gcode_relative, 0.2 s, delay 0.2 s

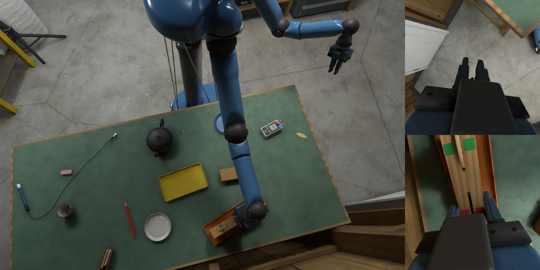R 329 -800 47, -19 -17 -97, -69 72 0, 44. L 638 28 170, 15 -39 -91, -81 48 -34, 18. Base. Camera 183 -862 1286, -9 32 -94, 97 26 0

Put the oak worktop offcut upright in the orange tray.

T1 G91 G1 X0.5 Y-0.6 Z-5.2 A-0.2 B0.0 C0.0 S28.0
